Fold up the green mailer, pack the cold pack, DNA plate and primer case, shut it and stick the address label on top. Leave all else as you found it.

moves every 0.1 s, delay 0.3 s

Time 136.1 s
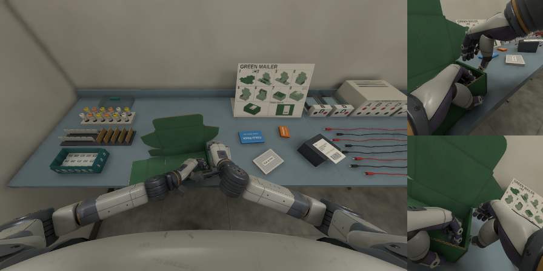C551 R509641334481592534496464593052t510515624i521581626m504581625r488582622l473583609e598622269 L503653321565576506470533410026t516476625i520438624m504433625r488433622l473432609e389614264 E500552

Rt513492500 Lt499496499i502487503
Rt514492500 Lt498495499i502486503
Li502485503
Rt515493500 Lt498495499i502483503
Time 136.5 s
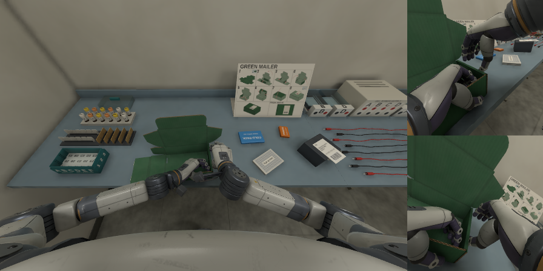C551 R511641332483592535500464593054t511512624i521581626m504581625r488582622l473583609e597623268 L504653320565576503466532412027t516477625i521438624m504432625r488431622l473430609e388613266 E500552

R497502498 L502501500t498494499i502482503
R501501499t515493500 L499500499i502481503
R505501499t515493500 L495499498t498494499i502481503
R506499499t514493500 L493495496i502482503
R506495499500499500500t503502501i500494500m500494501r500494500l500494500e508493502 L493489495
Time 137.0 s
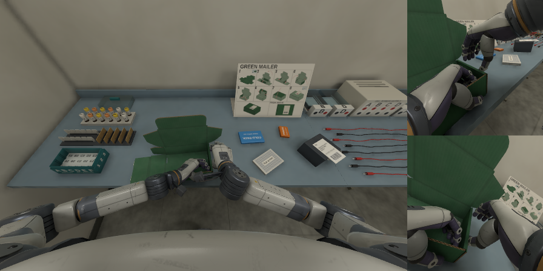C551 R512641333483592535500464593054t513512624i521581626m504581625r488582622l473583609e598623268 L503653320565576503466532412026t515475624i521437624m504432625r488431622l473430609e388613266 E500552

R505484501500489496500t496502500i500499500m501500500 L492472494e485482503
R504475504500477492500t493513499i500495499m500498499 L490457494t500502500i500494500m500498500r500499500l500498500e481474510
R504478503500471489500t496525495i500490498m500495498r500496500l499497500 L485453496498499502500t501504501i499506499
R503488499500469489500t499531492i500484497m500491498 L480459500495498505500t501509501i498507498m500494500r500495500l500494500
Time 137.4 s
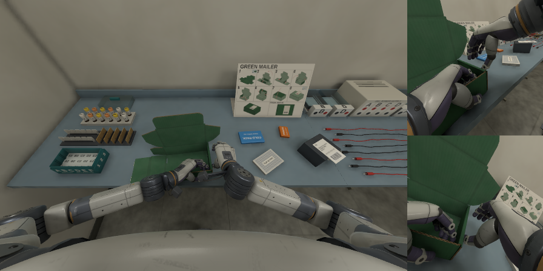C551 R514639332483592535498465593053t523511625i521578626m504579626r488579622l473580609e601621267 L501650318565576503466533412030t514471624i522420627m504432625r488431622l473430609e385611265 E500552

R502496496500469489500t498500501i500497501m500496501r499495500l500496500 L472474506492496509500i499507498
R501500495500468489500i500502502m500497502 L466490511489494513500t500507500i499502499m500495500r500495500l500495500
R501502494500468489500t498490503i500503501m500502501 L462498514487493515500t500507500i500497500m500495500r500494500l500495500
R502503495500469489500t499494501i500501500m500498500r500499500 L461501514487492514500i500496500m500495500l500495500
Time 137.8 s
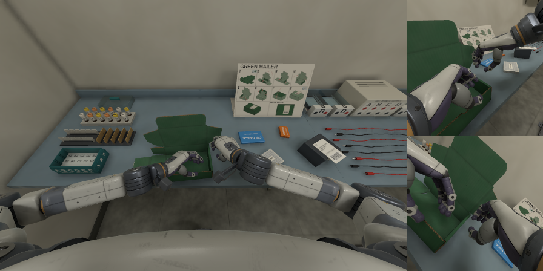C551 R515631332484595528456468584017t517538619i521566623m504573623r488574622l472576609e613608275 L493632317562579501467528410035t515476624i521424626m504428625r488428622l472426609e377598269 E500552

R502503495500468489500e509463519 L455502510489491510500t501505500i500496500m500496500r500496500l500496500
R500504495500468489500t500497501e504465522 L450504505493489504500
R499505494500469489500 L447506501496488500500
R498506494500469489500 L446507497498488497500r500499500
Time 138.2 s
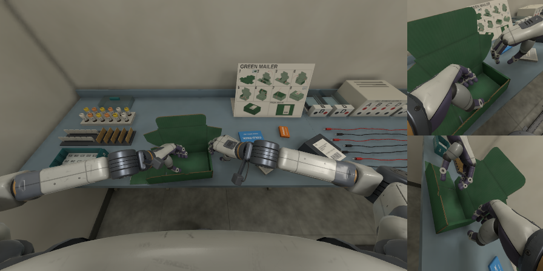C551 R516632329488597522419478555031t515525624i521570625m504572625r487571622l473574609e620593281 L477631322545589493474505404047t515484625i521422626m504422625r488422622l472419609e371584273 E500552

R497508496500469489500 L447507496499488496500
R496509497500470490500 L450507496500489496500
R497507498500481494500 L468504498500493497500
R499503499500492498500 L488502499
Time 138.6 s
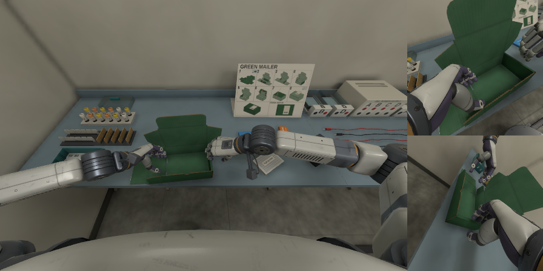C551 R516634327495598518401493513033t515523624i521570625m504571625r487571622l473574609e620581290 L455634323547588495491500400050t515486624i521421625m504421625r488420622l472418609e363571260 E500552

hold
hold
hold
hold
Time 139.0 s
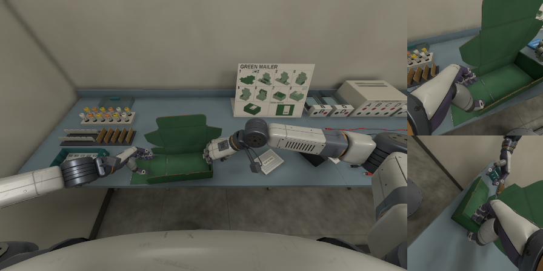C551 R515637327498598518400500490033t515523624i521570625m504571625r487571622l473574609e616578297 L444635322551586500499500400050t515486624i521421625m504421625r488420622l472418609e360561250 E500552

hold
hold
hold
Le500504496
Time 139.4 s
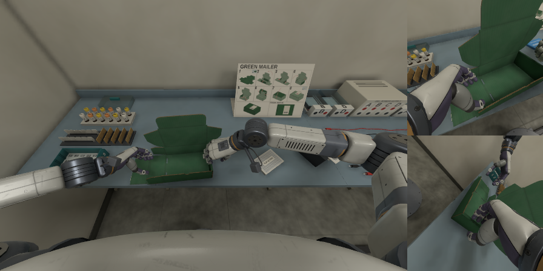C551 R515637327498598518400500490033t515523624i521570625m504571625r487571622l473574609e616578297 L444635322550586499499500400050t515486624i521421625m504421625r488420622l472418609e360562250 E500552

hold
Le500506495
hold
Le501508495
hold
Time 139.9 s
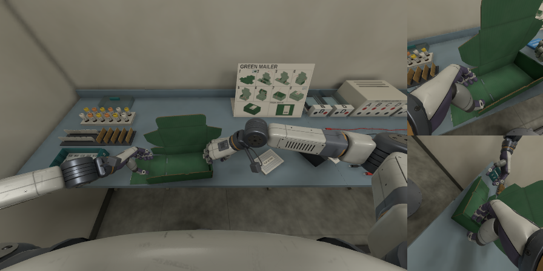C551 R515637327498598518400500490033t515523624i521570625m504571625r487571622l473574609e616578297 L444635322550586499499500400050t515486624i521421625m504421625r488420622l472418609e360563250 E500552

L500501500e502511494
Le501510493
Le502513491
Le502515489
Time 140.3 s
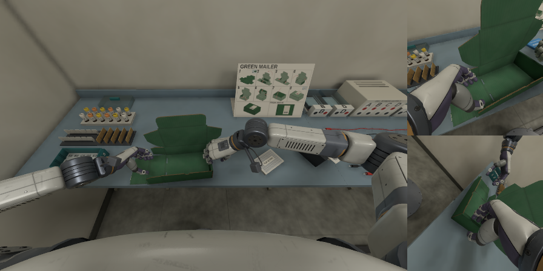C551 R515637327498598518400500490033t515523624i521570625m504571625r487571622l473574609e616578297 L444635322550586499499500400050t515486624i521421625m504421625r488420622l472418609e360565248 E500552

Le504518489
Le505521487
Le507526484
Le510531482
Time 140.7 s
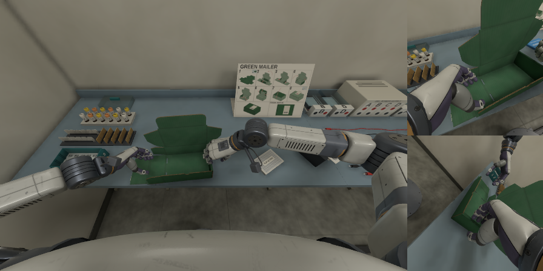C551 R515637327498598518400500490033t515523624i521570625m504571625r487571622l473574609e616578297 L444635323550586499499500400050t515486624i521421625m504421625r488420622l472418609e361570244 E500552

Le513534481
Le517537481
Le521540481
Le525541482
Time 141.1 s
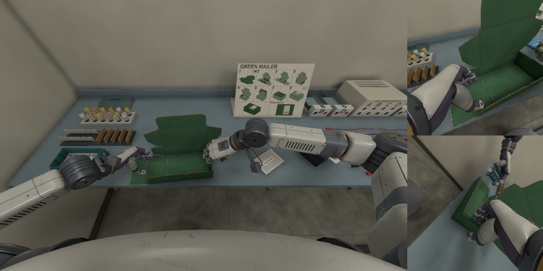C551 R515637327498598518400500490033t515523624i521570625m504571625r487571622l473574609e616578297 L444635323550586499499500400050t515486624i521421625m504421625r488420622l472418609e364581238 E500552

Le529541483
L500500500e532541486
Le536541488
Le528530493
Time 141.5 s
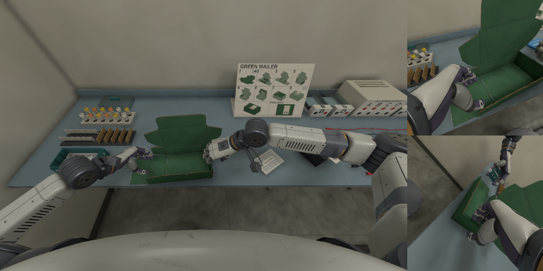C551 R515637327498598518400500490033t515523624i521570625m504571625r487571622l473574609e616578297 L444635323550586499499500400050t515486624i521421625m504421625r488420622l472418609e372597230 E500552

hold
hold
hold
R499502500
